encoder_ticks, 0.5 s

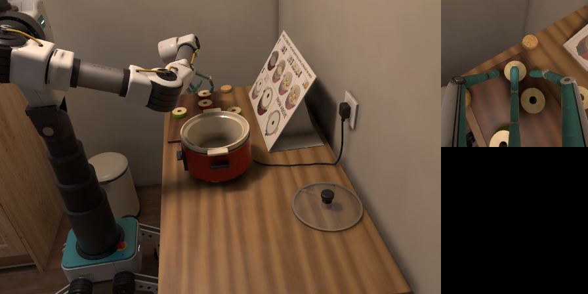R joints 67 2 -86 82 -129 62 -32, 494 297 46, 29 42 -86, 47 -85 -26, 78, tips 0 -47 200, 40 23 199, 37 -21 157. Torso joints 397. Camera 456 -1147 807, 6 81 -58, 99 -13 -9
2806,2065,1070,2981,586,2754,1682,78,0,-47,200,40,23,199,37,-21,157,397

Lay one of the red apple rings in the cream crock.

2785,2040,1061,2919,576,2718,1659,78,0,-47,200,41,23,200,37,-21,151,397
